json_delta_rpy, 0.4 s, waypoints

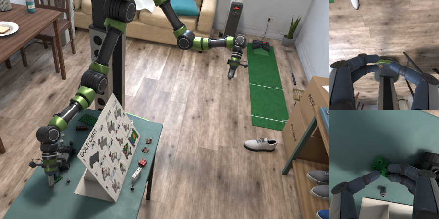R 94 -859 9, 0 0 -100, -53 85 0, 15, tips 0 -17 129, 12 15 130, -12 16 131. L 658 153 160, 0 0 -100, 5 -100 0, 20, tips 0 19 129, 12 -18 131, -12 -18 131. Base. Camera 747 -1443 1142, -22 73 -64, 92 37 10

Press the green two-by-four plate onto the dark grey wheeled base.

{"right": {"position": {"x": 0.1, "y": 0.0, "z": -1.1}, "rotation": {"roll": 0.0, "pitch": 0.1, "yaw": 0.1}, "grip": 0.00, "thumb": {"thumb_x": 0.0, "thumb_y": 5.0, "thumb_z": 0.0}, "index": {"index_x": 0.0, "index_y": -5.0, "index_z": 0.0}, "middle": {"middle_x": 0.0, "middle_y": -5.0, "middle_z": 0.0}}, "left": {"position": {"x": 0.1, "y": -0.1, "z": -0.1}, "thumb": {"thumb_x": 0.0, "thumb_y": 0.2, "thumb_z": 0.1}, "index": {"index_x": 0.0, "index_y": -0.3, "index_z": 0.1}, "middle": {"middle_x": 0.0, "middle_y": -0.3, "middle_z": 0.1}}}
